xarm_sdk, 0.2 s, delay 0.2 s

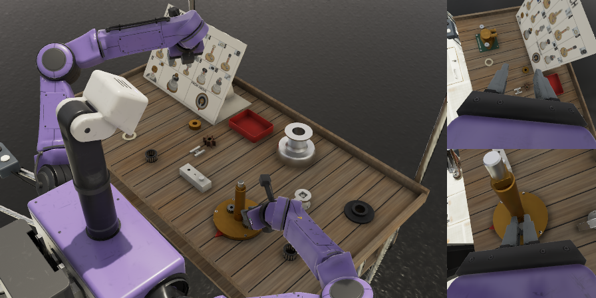R 454 -13 61, 13 71 -69, 98 -18 0, 14. L 545 390 325, 25 57 -78, 91 -41 0, 53. Base. Camera -183 -618 1070, 50 56 -66, 75 -66 1
right.set_servo_cartesian([453.8, -13.1, 60.7, 179.7, -46.4, 79.7])
right.set_gripper_position(122)
left.set_servo_cartesian([545.3, 390.2, 325.2, -179.9, -38.9, 66.0])
left.set_gripper_position(478)
base.move(0.0, 0.0, 0.0)

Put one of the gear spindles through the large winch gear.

right.set_servo_cartesian([454.0, -13.3, 47.5, 179.6, -46.4, 79.8])
right.set_gripper_position(0)
left.set_servo_cartesian([545.2, 390.4, 325.1, -179.9, -38.9, 66.0])
base.move(-0.1, 0.0, 0.0)
